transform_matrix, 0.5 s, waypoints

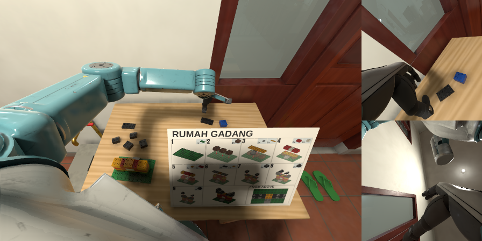R 377 -242 430, 90 21 38, -43 54 72, 96, tips 15 -12 123, 21 106 124, 4 106 125. L 597 153 122, 0 0 -100, -98 -21 0, 26, tips 16 -18 107, 17 -75 108, 6 -43 74. Base. Head 29 52. Camera 146 36 585, 55 30 -78, 48 -88 0
right matrix: 0.051 -0.433 0.900 0.377 0.813 0.542 0.214 -0.242 -0.580 0.721 0.380 0.430; gripper: 0.096; thumb: 0.015 -0.012 0.123; index: 0.021 0.106 0.124; middle: 0.004 0.106 0.125
left matrix: 0.215 -0.977 -0.004 0.597 -0.977 -0.215 -0.002 0.153 0.001 0.005 -1.000 0.122; gripper: 0.026; thumb: 0.016 -0.018 0.107; index: 0.017 -0.075 0.108; middle: 0.006 -0.043 0.074
base: 0.000 0.000 0.000
head: 0.500 0.899

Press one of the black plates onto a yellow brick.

right matrix: 0.051 -0.434 0.900 0.377 0.813 0.541 0.215 -0.242 -0.580 0.720 0.380 0.430
left matrix: 0.166 -0.986 0.000 0.611 -0.986 -0.166 -0.002 0.144 0.002 0.001 -1.000 0.067; middle: 0.006 -0.044 0.073
